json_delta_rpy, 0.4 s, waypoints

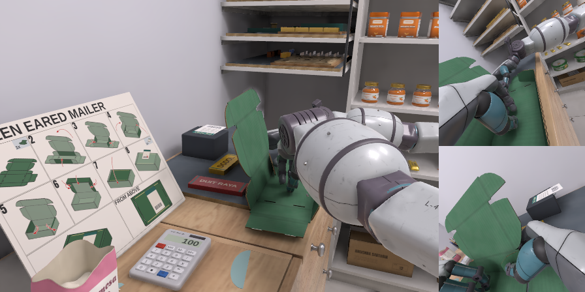R 695 -64 51, -13 91 -38, 99 12 -6, 15, tips 22 41 152, 30 76 154, 6 77 154. L 613 27 40, 13 -23 -97, -44 86 -26, 11, tips 22 -43 153, 30 -74 155, 6 -74 154. Base. Camera 404 890 422, 41 -86 -31, -90 -43 1

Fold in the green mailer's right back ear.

{"right": {"position": {"x": 17.5, "y": -24.9, "z": 0.0}, "rotation": {"roll": -7.0, "pitch": 9.6, "yaw": 0.3}, "grip": 0.22, "thumb": {"thumb_x": -0.1, "thumb_y": -6.9, "thumb_z": 0.1}, "index": {"index_x": 0.0, "index_y": 6.6, "index_z": 0.1}, "middle": {"middle_x": 0.0, "middle_y": 6.7, "middle_z": 0.0}}, "left": {"position": {"x": -0.3, "y": 3.1, "z": -15.2}, "rotation": {"roll": -0.1, "pitch": 0.2, "yaw": -0.1}, "grip": 0.30, "thumb": {"thumb_x": -1.4, "thumb_y": 23.7, "thumb_z": 3.8}, "index": {"index_x": 0.0, "index_y": -0.6, "index_z": 0.1}, "middle": {"middle_x": 0.0, "middle_y": -0.1, "middle_z": 0.1}}, "base": {"forward": -0.1, "left": 0.2, "turn_left": 0.0}}
